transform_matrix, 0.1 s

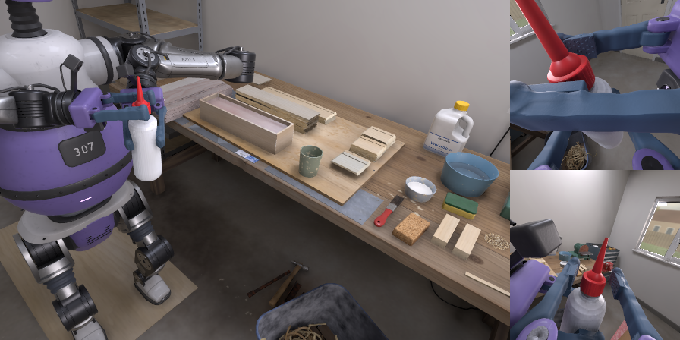R 465 31 430, 70 71 7, 71 -71 0, 50. L 465 20 356, 74 -52 -42, -58 -82 0, 43. Camera 1005 -272 721, -51 62 -60, 75 66 5
right matrix: -0.048 0.708 0.704 0.465 -0.048 -0.706 0.707 0.031 0.998 0.001 0.068 0.430; gripper: 0.050
left matrix: 0.341 -0.575 0.743 0.465 -0.244 -0.818 -0.521 0.020 0.908 -0.004 -0.420 0.356; gripper: 0.043

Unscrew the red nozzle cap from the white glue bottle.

right matrix: -0.050 0.710 0.703 0.465 -0.048 -0.704 0.708 0.031 0.998 0.002 0.069 0.431; gripper: 0.010
left matrix: 0.341 -0.575 0.743 0.464 -0.245 -0.818 -0.521 0.020 0.907 -0.004 -0.420 0.357; gripper: 0.037
